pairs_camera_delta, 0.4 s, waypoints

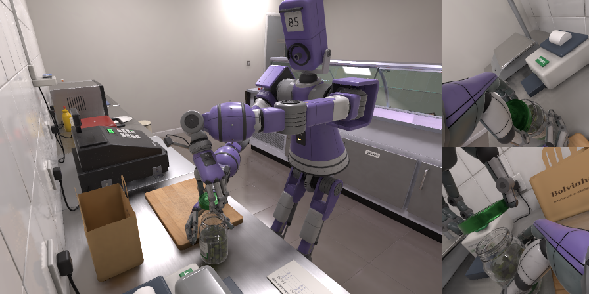R -26 252 750, 37 73 -57, -91 17 -38, 96, tips 15 -14 122, 21 105 124, 4 107 125, -12 107 121. L -37 151 715, 2 92 38, -50 -32 80, 62, tips 14 -7 124, 21 -83 125, 4 -87 125, -13 -82 122. Camera 589, -2 -93 -38

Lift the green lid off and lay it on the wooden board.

R: position x=-31 y=-60 z=+59 rotation rx=+2.4 ry=+1.2 rz=+1.7 thumb thumb_x=+0 thumb_y=+0 thumb_z=+0 index index_x=+0 index_y=+1 index_z=-1 middle middle_x=+0 middle_y=+0 middle_z=+0 ring ring_x=+0 ring_y=+0 ring_z=+0 | L: position x=-15 y=-13 z=+27 rotation rx=+0.0 ry=+6.2 rz=+2.5 grip=-15 thumb thumb_x=+1 thumb_y=-21 thumb_z=-2 index index_x=-2 index_y=+11 index_z=-1 middle middle_x=+0 middle_y=+7 middle_z=-1 ring ring_x=+1 ring_y=+3 ring_z=-1
